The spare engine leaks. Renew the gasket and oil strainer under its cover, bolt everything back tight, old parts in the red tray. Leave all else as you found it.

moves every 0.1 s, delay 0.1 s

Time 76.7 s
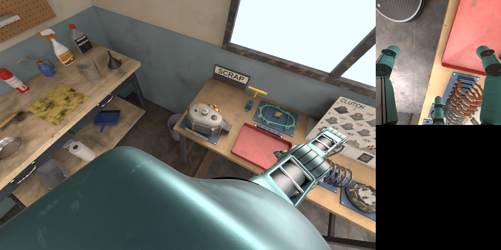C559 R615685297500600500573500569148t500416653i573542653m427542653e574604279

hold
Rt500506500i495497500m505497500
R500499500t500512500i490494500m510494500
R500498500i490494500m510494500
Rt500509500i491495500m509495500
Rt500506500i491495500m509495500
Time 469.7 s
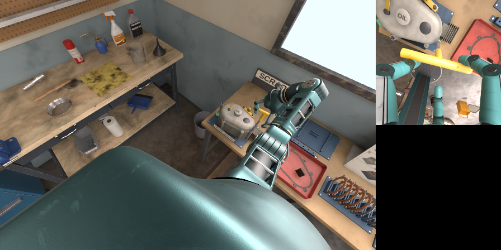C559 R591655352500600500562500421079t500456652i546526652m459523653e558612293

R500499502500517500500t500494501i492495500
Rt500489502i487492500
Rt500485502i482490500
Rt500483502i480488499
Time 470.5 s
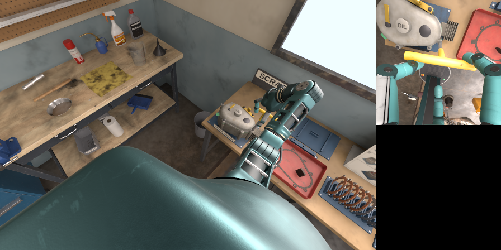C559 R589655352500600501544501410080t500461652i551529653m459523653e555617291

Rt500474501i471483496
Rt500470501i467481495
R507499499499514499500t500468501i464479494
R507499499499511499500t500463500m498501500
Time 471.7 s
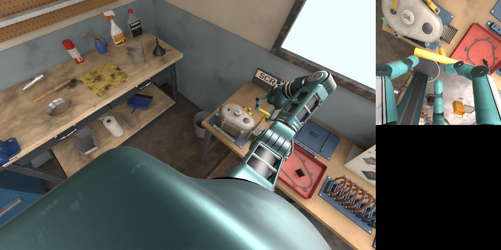C559 R592647352500600500568500427031t500460650i512507643m485509644e560609294

R509500516500526500500t500528489i481489491m521488489
R510502517500525500500t500487508i519511514m482510514
R505501511500516500500t500484512i519511513
Rt500486510i517510510m484509509
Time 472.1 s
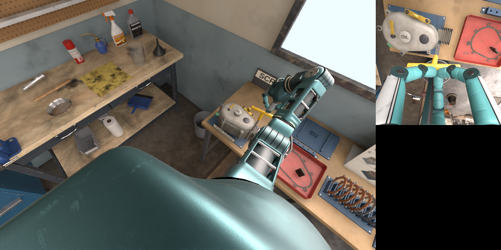C559 R595647358500600499539500408010t500481647i509505646m490506646e558608296

Rt500497503i509505504m491505504
Ri503502501m497502501
hold
hold
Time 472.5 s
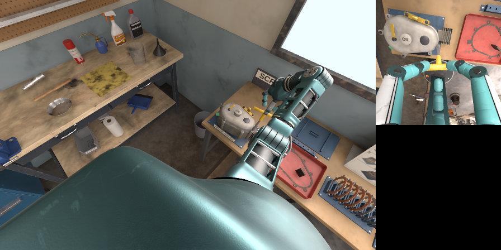C559 R595646358500600500537500407037t500473653i523513653m477513653e559608296

R501501501
hold
R500499500
hold
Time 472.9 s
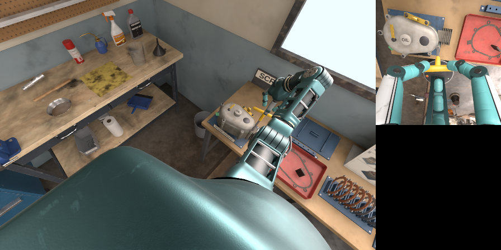C559 R595647358500600500537500407038t500473653i524514653m476514653e558608296

hold
R501501500
R501508500500498500500
R500516500500496500500
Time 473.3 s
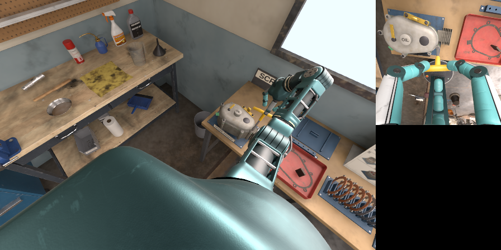C559 R595647358500600500537500407038t500473653i524514653m476514653e558608296

R499524500
R499529499t500504500i497498500m503498500
R499531498t500506500i495497500m505497500
R498530497501500500500
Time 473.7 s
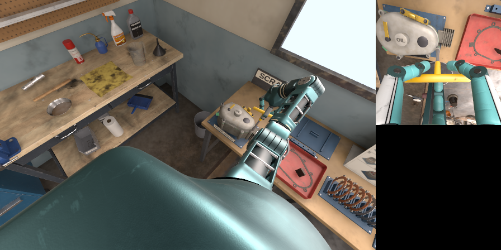C559 R595657358500600500541500409035t500474653i522513653m477513653e558610295

R498525497t500506500i495497500m505497500
R498518498t500503500i497499500m503498500
R499510499t500509496i488493494m511493494
Rt500502500i497499500m502499500
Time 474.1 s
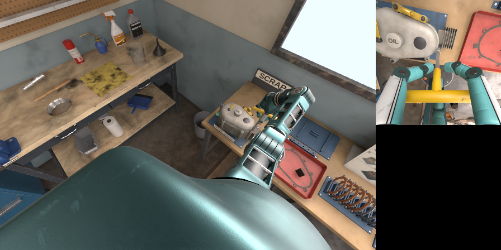C559 R594667357500600500541500409023t500481653i517510653m483510653e556613293

Rt500507497i491495496m509495496
Rt500515493i484491490m517490490
Rt500523487i474485480m527484480
Ri476486482m525486481
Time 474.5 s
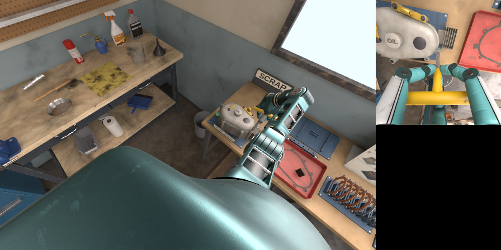C559 R594667357500600500541500409009t500486651i510506650m489506650e556614293

Rt500521487m525485481
hold
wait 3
R499497499
hold
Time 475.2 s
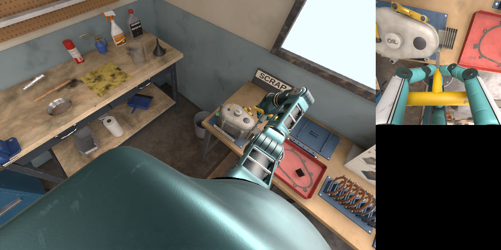C559 R594667357500600500541500409008t500487651i509505649m489506650e556614293

hold
hold
R500492500
R500484500t500520488i478487484m524485482
R500482499t500522487i476486482m526484480
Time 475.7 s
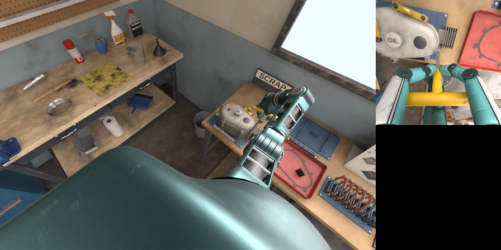C559 R594666357500600500540500409008t500487650i509505649m489506650e556614293

R500486497t500523485i475485480m528483477
R502492489500502500500t500526483i472484476m531482473
R504496480500504500500t500529480i469482472m533480469
R507499468499506500500m533480469
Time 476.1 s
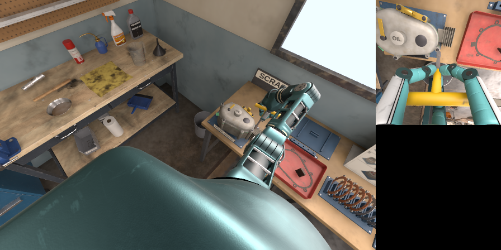C559 R594660355500600501540500408007t500487651i509505649m489506650e556614292

R509499461499507500500m533480469
R510502456500508500500m533480469
R509506456500508500500
R507517467500506500500
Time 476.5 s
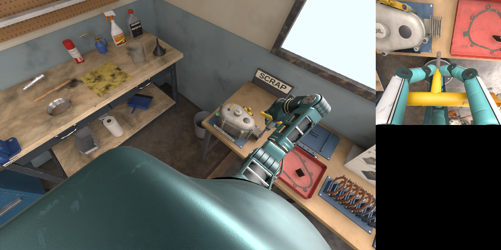C559 R598660340500600500531500405007t500487650i509505649m489506650e555623282

R504526481
R501527493499501501500
R500520498
R500510500
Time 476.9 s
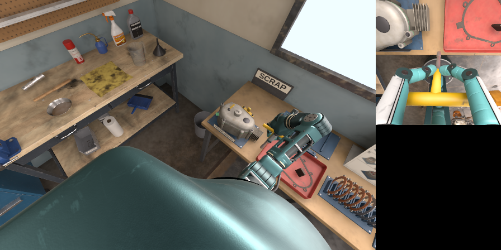C559 R599669331500600500525500403007t500487650i509505649m489506650e553629276

R500503500
hold
hold
R500499500
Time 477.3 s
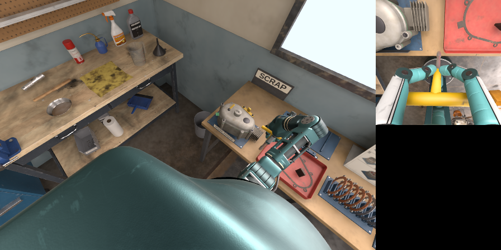C559 R599672330500600500525500403007t500487650i509505649m489506650e553630275

Ri470482473m533479469 B505500500
Rm533479469 B514500500
Rm533479469 B525500500
R503501502500500500500m533479469 B536500500
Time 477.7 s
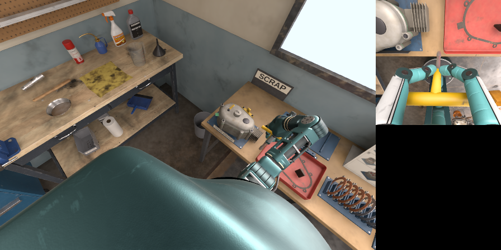C559 R600671331500600500525500403007t500487650i509505649m489506650e554630276

R503502503m533479469 B545500501
Rm533479469 B553500501
Rm533479469 B559500501
Ri470482474m533479469 B564500501
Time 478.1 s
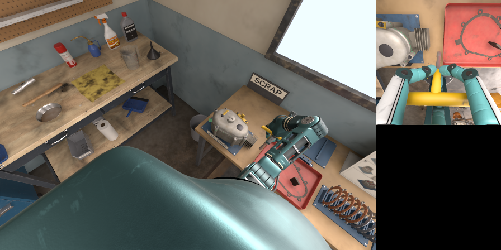C559 R599672331500600500525500403007t500487650i509505649m489506650e553630275

Rm533479469 B568500501
Rm533479469 B571500501
Rm533479469 B571500501
Rt500529479m533479469 B570500501
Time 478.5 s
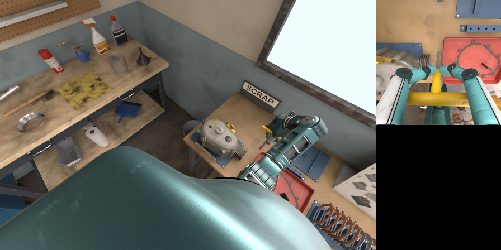C559 R600672331500600500525500403007t500487650i509505649m489506650e553630275

Rm533479469 B567500501
Rm533479469 B563500501
Rm533479469 B557500501
Rm533479469 B550500501
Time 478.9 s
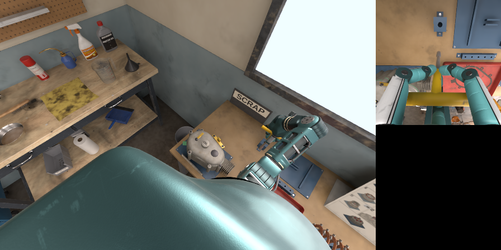C559 R599672330500600500525500403007t500487650i509505649m489506650e552630274

Rm533479469 B542500500
Ri470482474m533479469 B532500500
Ri470482474m533479469 B522500500
Ri470482474m533479469 B511500500
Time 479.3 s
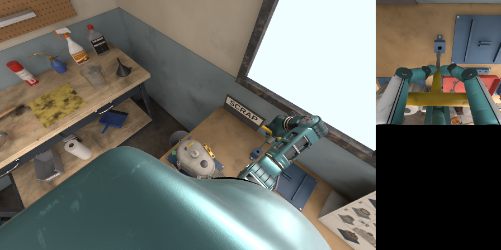C559 R599672330500600500525500403007t500487650i509505649m489506650e552630274

Ri470482474m533478469
Ri470482474m533478469
Ri470482474m533478468
Ri470482474m533478468
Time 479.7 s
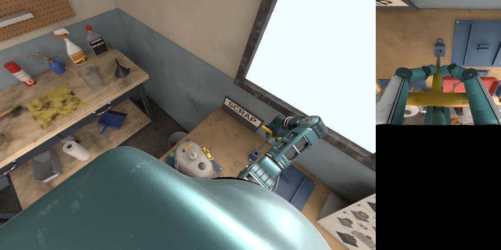C559 R599672331500600500525500403007t500487650i509505649m489506650e553630275

Ri470482474m533478468
Ri470482474m533478468
Ri470482474m532478468
Rt499529479i470482474m532478468
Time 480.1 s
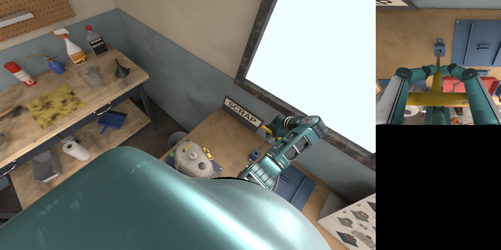C559 R599672330500600500525500403007t500487650i509505649m489506650e552630275

Rt499529479i470482474m532478468
Rt499529479i470482474m532478468
Rt499529479i471482474m532478468
Rt499529479m532478468
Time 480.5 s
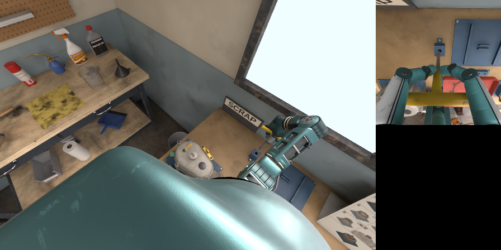C559 R599672331500600500525500403007t500487650i509505649m489506650e553630275

Rt499529479m532478468
Rt499529479m532478468
Rt499529479m532478468
R500500499t499529479m532478468
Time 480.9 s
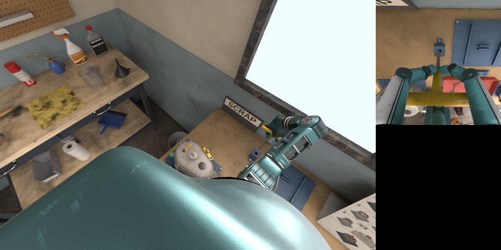C559 R599672330500600500525500403007t500487650i509505649m489506650e552630275

R500507497500500501500t499529479m532478468
R499515494501501501500t499529479m532478468
R499521493501501501500t499529479m532478468
R499522494501501501500t499529479m532478468
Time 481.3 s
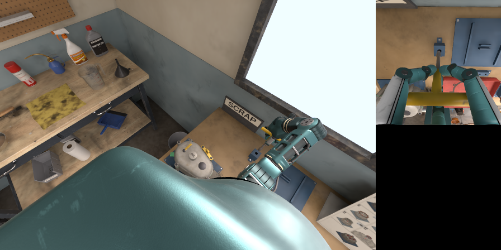C559 R599675329499600500525501403007t500487650i509505649m489506650e552631274

R499518497t499529479i471482475m532478468
R499513499t499529479m532478468
R500509500t499529479m532478468
R500507500t499529479m532478468
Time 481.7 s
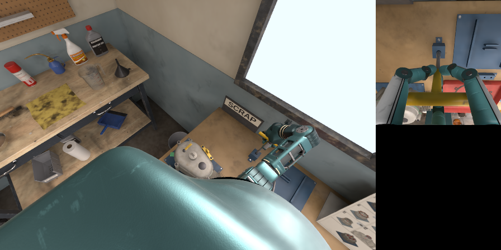C559 R599683328498600501524502403007t500487650i509505649m489506650e551632272

Rt499529479m532478468
Rt499529479m532478468
R500499500t499529479m532477468
Rt499529479m532477468
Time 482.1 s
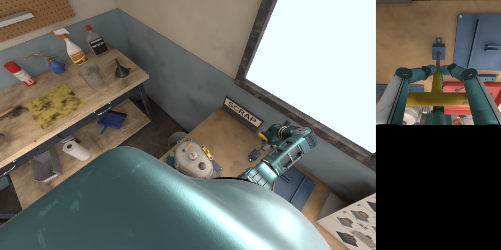C559 R599685328498600501524502403007t500487650i509505649m489506650e551633272

R500501500t499529479m532477468
R500509500t499530479i471483475m532477468
R500518499t499530479m532477468
R499522499t499530479m532477468
R500520500t499523485i477486483m526482478
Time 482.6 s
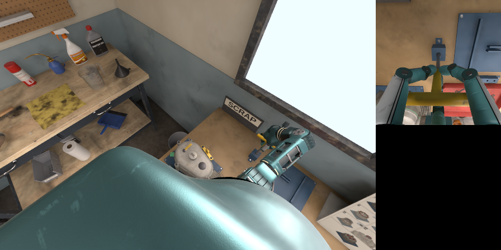C559 R599689328498600501524502403007t500487650i509505649m489506650e550633272

R500512500t500508496i492495495m510493494
R500504500t500499500i501500500m500500501
Rt500499500m499501500
Rt500499500i501501500m499501500
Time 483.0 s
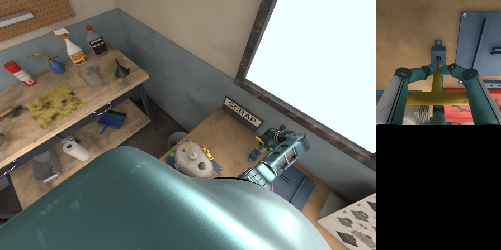C559 R599695328498600501524502403009t500486651i510506650m489507650e550633272

Rt500499499i501501499m499501499
Rt500494500i506504500m495503500
Rt500489501i511507502m490506501
hold
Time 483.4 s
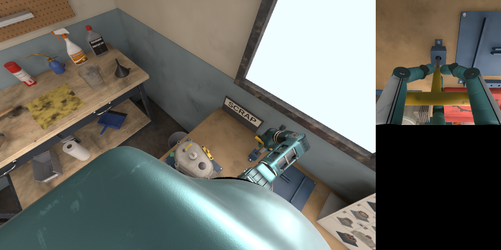C559 R599695328498600501524502403015t500483651i512507649m486508650e551633272

hold
Ri504502501m497502501
hold
hold
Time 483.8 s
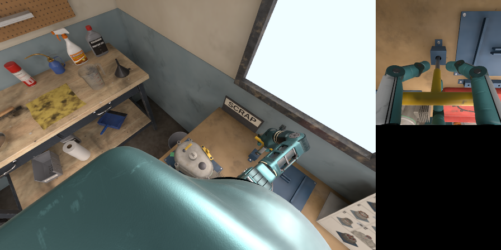C559 R599694328498600501524502403036t500473652i522513652m477513652e551633272

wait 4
R500501500
hold
hold
hold
R501490503499500499500
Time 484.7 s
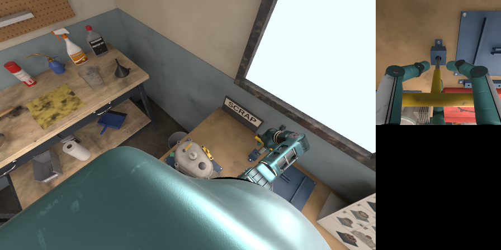C559 R599695328498600501524502403037t500473652i523513652m477514652e550633272

R503478504499500498500
R503465504
R501458502
R500454501
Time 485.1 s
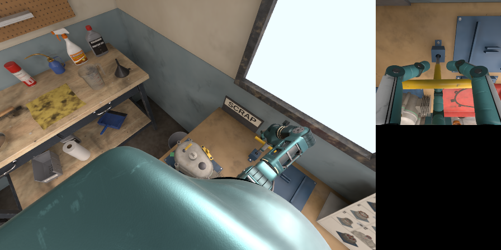C559 R600684329500600501524501403037t500473652i523513652m477514652e551632273

R500456500
R500465500
R500476500
R500488500
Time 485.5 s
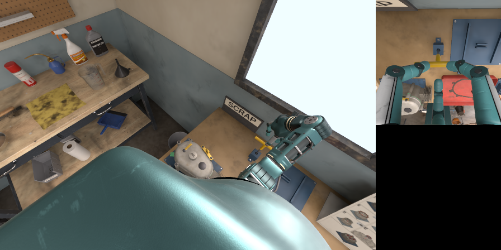C559 R600668329500600501524501403037t500473652i523513652m477514652e553630274

R500495500
hold
hold
R495496495t500497500i503502500m497502500
R490491490t500491500i508505500m492505500
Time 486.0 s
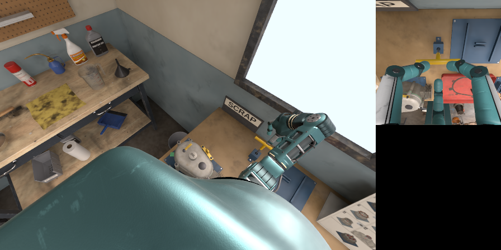C559 R600666329500600500524500403037t500473652i523513652m477514652e554629275

R487487487t500486500i513507500m488507500
R486487486t500483500i516509500m485509500
R485487486t500482500i517510500m484509500
R486487486t500486500m487507500
